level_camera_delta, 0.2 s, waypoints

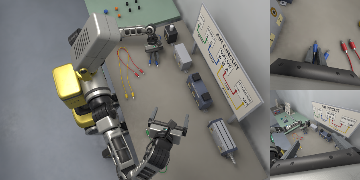R 106 881 284, 29 47 84, 95 -8 -29, 110. L 87 1346 795, 17 76 -63, -96 -1 -26, 14. Base. Camera 1364, -3 91 40, 100 4 0

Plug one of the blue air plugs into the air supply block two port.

R500500500 L500500500500500500486 B500500500
